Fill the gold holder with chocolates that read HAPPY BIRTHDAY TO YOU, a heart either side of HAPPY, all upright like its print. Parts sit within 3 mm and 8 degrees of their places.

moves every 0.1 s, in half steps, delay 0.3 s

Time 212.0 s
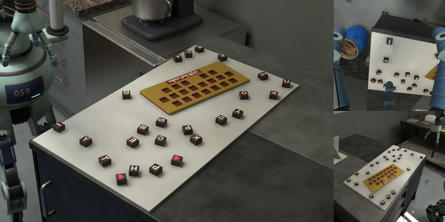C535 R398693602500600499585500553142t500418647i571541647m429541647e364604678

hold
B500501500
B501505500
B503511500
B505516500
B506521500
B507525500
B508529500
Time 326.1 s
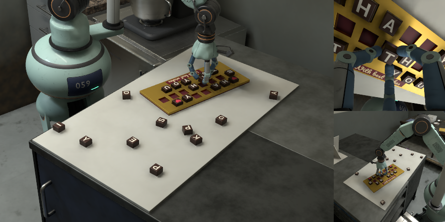C535 R534744662502600499422501438030t500477646i520511646m480512646e468627686

R500518500
R500516500
R500514500
hold
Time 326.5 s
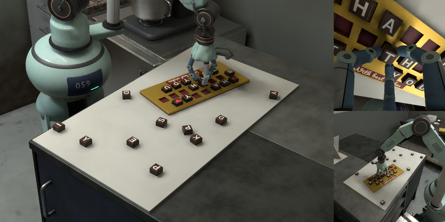C535 R533747662502600500421501438030t500477646i520511646m480512646e469628686

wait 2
Rt500502499i497499499m503499499
Rt500499500i499500500m500500501
Rt500498500i502501500m498501500
Rt500496500i504502500m496502500
Rt500496500
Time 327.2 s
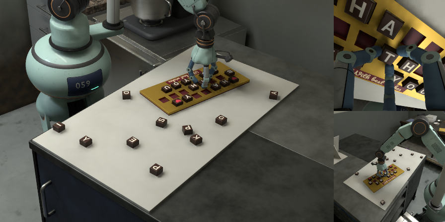C535 R533749662502600500421501438030t500477646i520511646m480512646e470629685

Ri503502500m497502500
hold
Rm498502500
hold
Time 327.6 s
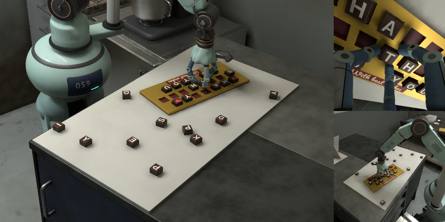C535 R533749662502600500421501438037t500473647i523513646m477513646e470629685

R500498500
R500488500m499500500
R500476500t500499500m501499500
R500474500m500499500
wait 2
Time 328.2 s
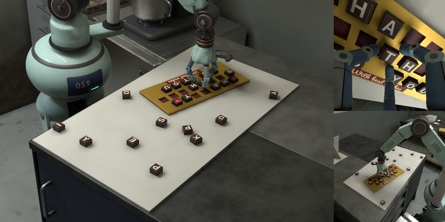C535 R533748662502600500421501438041t500472647i524514646m475515646e469629686

hold
R498492494500502498500t500492500i508505501m493504501
R493482483498504498500
R485472459498512498500
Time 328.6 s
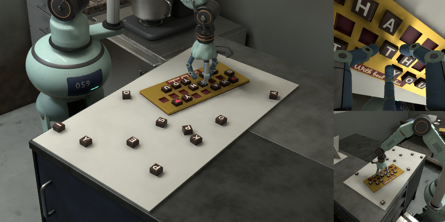C535 R533745663502600500421501438041t500471647i524514646m475514646e468627686

R479470433498522496500i503502500m497502500
R470476406498530494500
R463486391496536494500
R458494381495540492500
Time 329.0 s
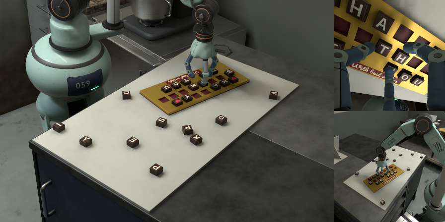C535 R532741658503600499419502442056t500464647i531518647m469517647e465626685

R461498383497538492500
R463500383497538492500
R460502381497538492500
R460502381497538490500
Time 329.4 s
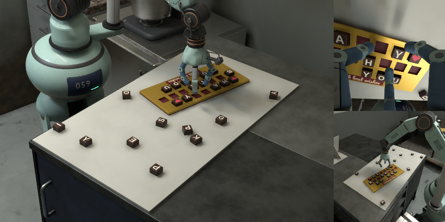C535 R524737635507600496407505464058t500463647i532519647m468518647e460625677

R460500381497538490500
R461498383497538490500
R460500381499540490500
R460500381499538490500
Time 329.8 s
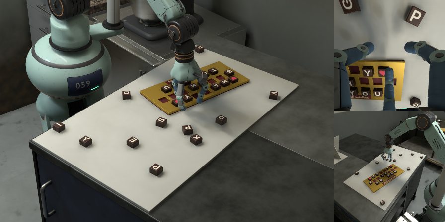C535 R516738610512599492401511492058t500463647i532519647m468518647e455629666

R460500381499538488500
R460500379499538488500
R460502381499538488500
R463508383501536488500
